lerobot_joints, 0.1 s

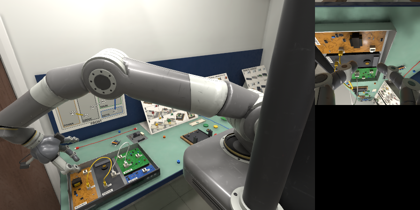R joints -62 65 -11 54 -43 103 28, 479 472 931, 8 -51 -85, 100 0 9, 42, tips 0 -34 176, 30 124 157, 0 32 178, -30 124 157. Torso joints 801. Base. Camera -150 402 1380, 82 -44 -37, -49 -87 -5
{"j1.pos": -62.3, "j2.pos": 64.9, "j3.pos": -11.4, "j4.pos": 53.9, "j5.pos": -42.8, "j6.pos": 102.7, "j7.pos": 27.6, "grip.pos": 28, "thumb_x.pos": 0.0, "thumb_y.pos": -33.9, "thumb_z.pos": 175.9, "index_x.pos": 30.3, "index_y.pos": 124.4, "index_z.pos": 156.9, "middle_x.pos": 0.0, "middle_y.pos": 31.5, "middle_z.pos": 178.1, "ring_x.pos": -30.3, "ring_y.pos": 124.3, "ring_z.pos": 157.1, "t1.pos": 801.4, "forward.pos": 0.0, "left.pos": 0.0, "turn_left.pos": 0.0}

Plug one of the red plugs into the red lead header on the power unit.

{"j1.pos": -62.3, "j2.pos": 64.8, "j3.pos": -11.3, "j4.pos": 54.1, "j5.pos": -42.8, "j6.pos": 102.7, "j7.pos": 27.7, "grip.pos": 28, "thumb_x.pos": 0.0, "thumb_y.pos": -34.4, "thumb_z.pos": 175.8, "index_x.pos": 30.3, "index_y.pos": 124.2, "index_z.pos": 157.0, "middle_x.pos": 0.0, "middle_y.pos": 31.4, "middle_z.pos": 178.0, "ring_x.pos": -30.3, "ring_y.pos": 124.1, "ring_z.pos": 157.2, "t1.pos": 801.5, "forward.pos": 45.6, "left.pos": 0.0, "turn_left.pos": 0.1}
